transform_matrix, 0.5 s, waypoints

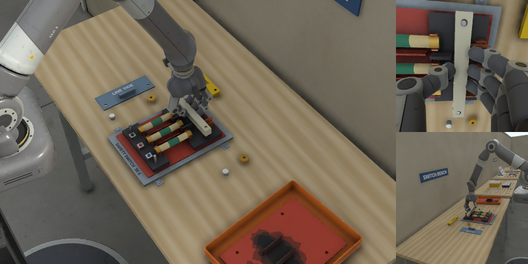R 595 101 943, 8 9 -99, 98 16 10, 16, tips 0 -22 176, 30 18 178, 0 17 178, -30 17 178. Base. Camera 136 -1093 2293, 25 61 -75, 91 -42 -4
matrix: -0.172 0.981 0.084 0.595 0.982 0.165 0.090 0.101 0.074 0.098 -0.992 0.943; gripper: 0.016; thumb: 0.000 -0.022 0.176; index: 0.030 0.018 0.178; middle: 0.000 0.017 0.178; ring: -0.030 0.017 0.178
base: 0.000 0.000 0.000

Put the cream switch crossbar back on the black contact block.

matrix: -0.171 0.981 0.086 0.595 0.982 0.164 0.089 0.100 0.073 0.100 -0.992 0.932; gripper: 0.001; thumb: 0.000 0.001 0.166; index: 0.030 0.006 0.174; middle: 0.000 0.005 0.173; ring: -0.030 0.006 0.174
